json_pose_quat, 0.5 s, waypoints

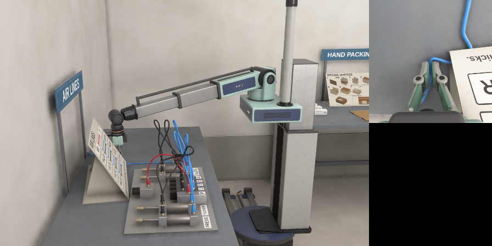R 874 293 840, -3 -5 -100, -2 100 -5, 5. Base. Camera 632 2211 1591, -5 -96 -28, -100 6 -1
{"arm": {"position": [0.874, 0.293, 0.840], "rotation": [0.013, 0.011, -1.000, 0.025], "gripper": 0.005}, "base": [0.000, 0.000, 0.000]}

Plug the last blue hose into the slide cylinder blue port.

{"arm": {"position": [0.874, 0.285, 0.844], "rotation": [0.005, 0.010, -0.997, 0.081], "gripper": 0.000}}
